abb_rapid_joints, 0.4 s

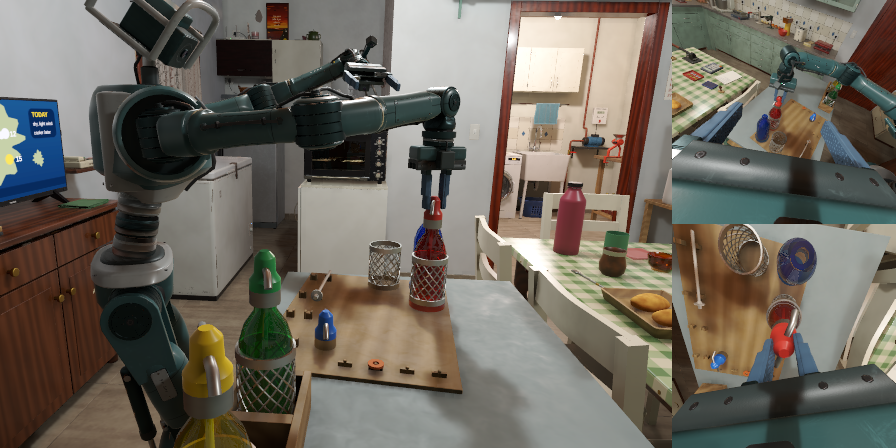R joints 97 42 -89 60 -89 98 -67, 580 -346 242, 0 -1 -100, 100 -8 0, 27. L joints 104 13 -71 38 -39 80 -59, 595 -8 501, -3 -93 -37, -100 4 0, 110. Torso joints 481. Base. Camera 37 -1167 421, 35 91 -23, 93 -36 2
T_ROB_R: MoveAbsJ [97.4,41.8,-88.9,60.1,-88.5,98.0,-67.0], vmax, fine, tool0;
T_ROB_R: g_MoveTo 26.5;
T_ROB_L: MoveAbsJ [104.1,13.2,-71.0,37.7,-38.8,80.1,-58.5], vmax, fine, tool0;
T_ROB_L: g_MoveTo 110.0;
Set_torso [480.7];
Set_base [0.0,0.0,0.0];

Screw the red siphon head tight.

T_ROB_R: MoveAbsJ [96.3,41.8,-88.5,60.1,-88.9,97.5,-14.3], vmax, fine, tool0;
T_ROB_R: g_MoveTo 15.6;
T_ROB_L: MoveAbsJ [104.2,12.7,-71.1,36.8,-38.8,80.4,-58.7], vmax, fine, tool0;
